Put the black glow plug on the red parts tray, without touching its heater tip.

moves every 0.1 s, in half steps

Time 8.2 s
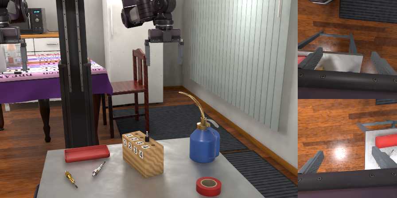C516 R390547487500600500598500521110e367502573 L512553546500600500598500522110e479510626

R499498503 L499498503500500500460
L497496497497498499460
R499498503 L494490485494498496460
R498498505 L490482467489496493500
L485474448481492490460
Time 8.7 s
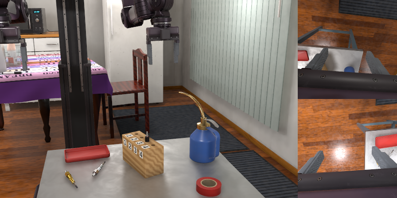C516 R390547488500600500598500521110e367502573 L511550541504600494597498525079e478510625

R496500508 L479464427476488488460
R495500510 L476456413473486485464
R496500512 L473452405472486483500
R499498503 L499498503500500500500
hold
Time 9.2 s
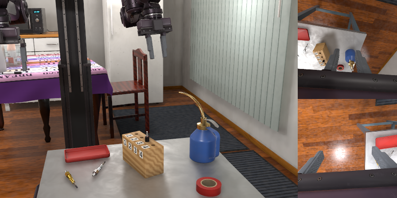C516 R389547488500600500598500521110e367503575 L508545529512598483595494532036e478509619

hold
hold
hold
L497498499
L495496491497498497500
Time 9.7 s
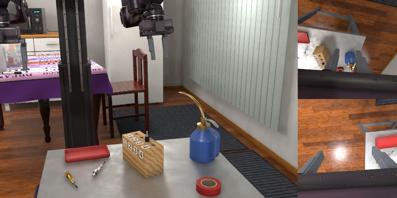C516 R389547489500600500598500521110e367503574 L508544528512598482595495532036e478509620

L492492479492496495500
L489482459485492493500
L483476438479490489500
L476472419475488484500
L471466406470486483500
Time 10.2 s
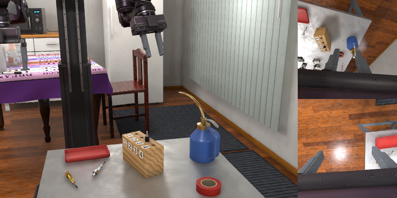C516 R389547489500600500598500521110e367503574 L504539512524591466591491541036e476508614

L472462402468486484500
L469460401468486484500e470484438
L470460402470486482500e467478435
L471460406470484482500e468476437
L473462412468484482500
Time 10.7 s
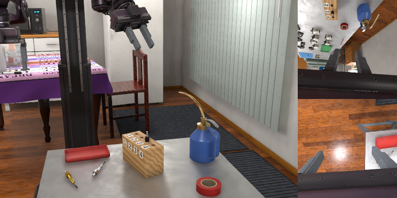C516 R389547489500600500598500521110e367503574 L497530487542575449583491555036e469504598

L475464417468486484500
L481468426470486483500
L487472437470486483500
L494476449470486483500
L501480463470488483500
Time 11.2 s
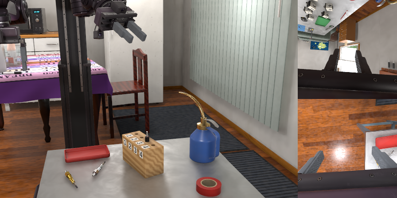C516 R389547488500600500598500521110e367503574 L493521465562547438572497569036e462496585

L503486480476490488500
L504492492485494493500
hold
hold
L501498504499500498500
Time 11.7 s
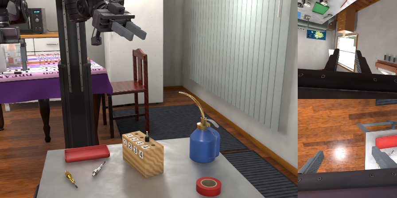C516 R389547489500600500598500521110e367503574 L493520463567538436569500572036e460493582

hold
hold
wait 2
L502498506
L503498507
hold
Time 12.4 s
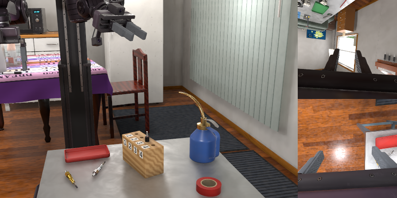C516 R389547489500600500598500521110e367503574 L493520463567537436569500572036e460494582

hold
hold
R501500502 L501500502
R501508502e499504492 L501506502e501500491
R499516503e500516494 L501514504e501512491
R499524503e500526494 L501524504e500522494
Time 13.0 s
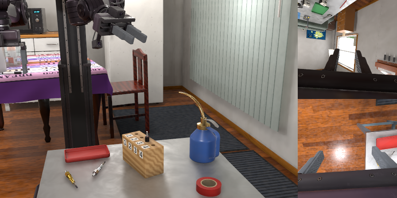C516 R389550488500600500598500521110e367505574 L493523463567537436569500572036e461495582

R501532502e500532494 L501534504e499530492
R501542504e498536494 L500542504e497534493
R501550504e495538493 L500548504e497534493
R501546502e497536493 L500546504e497532493
R501536502e499534492 L501534502e499532492
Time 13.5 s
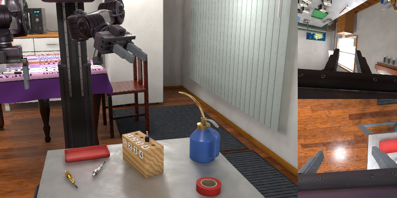C516 R389562488500600500598500521110e366515574 L493536463567537436569500572036e460506582

R501532502e502536493 L501532502e499532492
R501536504e500536494 L501534504e499534492
R501538504e500536494 L501538504e500534494
R499538503e500536494 L501536504e499534492
R499538503e500536494 L501538504e499534492
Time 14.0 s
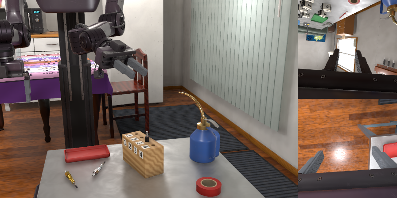C516 R389573489500600500598500521110e366526574 L493546463567537436569500572036e460517582

R501536502e500536494 L500536504e499532492
R501534502e500536494 L500534504e499532492
R499534503e500536494 L501534504e499532492
R499538503e500536494 L501538504e499532492
R501538502e500536494 L501536502e499532492
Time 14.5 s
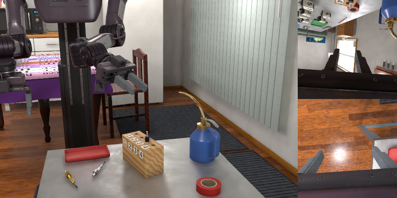C516 R389584489500600500598500521110e366537574 L493557463567537436569500572036e460527582

R501534502e502536493 L501534502e499534492
R501534502e502536493 L501536504e498534494
R501538504e500536494 L500538504e498534494
R501538504e500536494 L499536503e499532492
R501536502e500536494 L501534502e499532492
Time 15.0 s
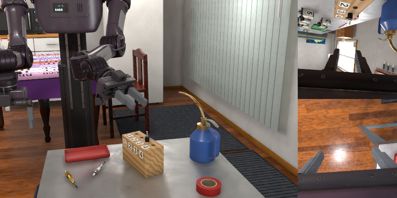C516 R389595489500600500598500521110e366548574 L493568463567537436569500572036e460538582

R501536502e500536494 L501536504e500534494
R499536503e500536494 L501536504e500534494
R499536503e500536494 L501536504e500534494
R501536502e500536494 L501534502e500534494
R501534502e500536494 L501534502e500534494
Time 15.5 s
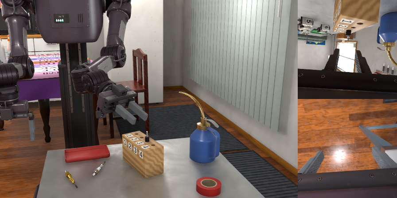C516 R389605489500600500598500521110e366559574 L493579463567537436569500572036e460549582

R501528502e502536495 L501528504e500534494
R501518502e504528494 L501518504e500528494
R501510502e502514493 L500510504e500512494
R501502502
hold
hold
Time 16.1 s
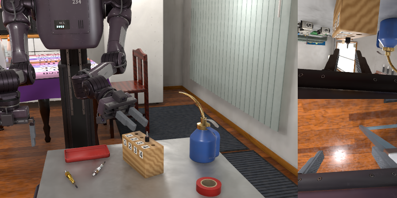C516 R389609489500600500598500521110e367565574 L493582463567537436569500572036e461556582

L501500502
hold
L501500502
L503504501
L507510497
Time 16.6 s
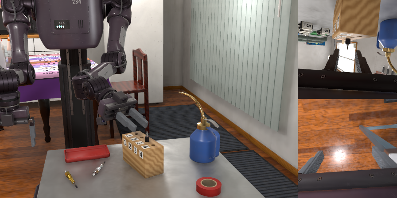C516 R389609489500600500598500521110e367565574 L494583463567537436569500572036e461555582

L512518491
L514520486
L518520485
L517514487
L512508493501500502500
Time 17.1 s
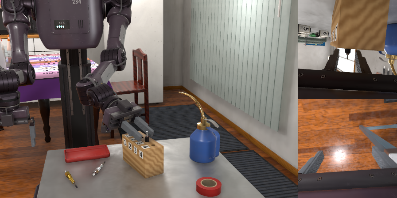C516 R389609488500600500598500521110e367565574 L498589459567537436569500572036e461552578

L506502498
L503500501
hold
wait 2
L501496504500500500464
hold
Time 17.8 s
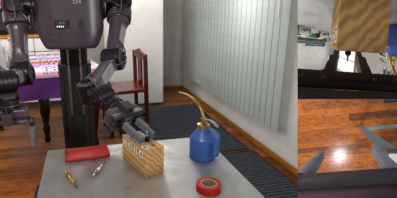C516 R389609489500600500598500521110e367565574 L498589458567538436569500572036e461551577

hold
hold
hold
hold
hold
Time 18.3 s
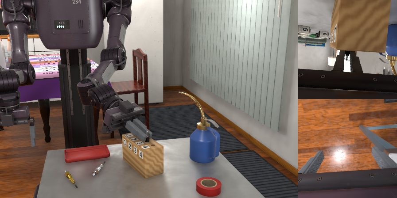C516 R389609489500600500598500521110e367565574 L498589458567538436569500572011e461551577

hold
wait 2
L501488502
L501474502
L501456504
L500444504
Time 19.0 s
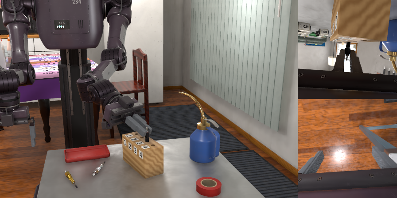C516 R389609488500600500598500521110e367565574 L498584458567538436569500572011e462551578

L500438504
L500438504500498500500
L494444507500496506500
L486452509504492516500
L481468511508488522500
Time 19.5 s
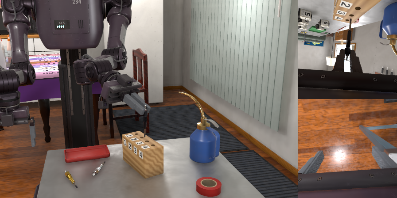C516 R389609489500600500598500521110e367565574 L497569459566543439567503574011e461550576

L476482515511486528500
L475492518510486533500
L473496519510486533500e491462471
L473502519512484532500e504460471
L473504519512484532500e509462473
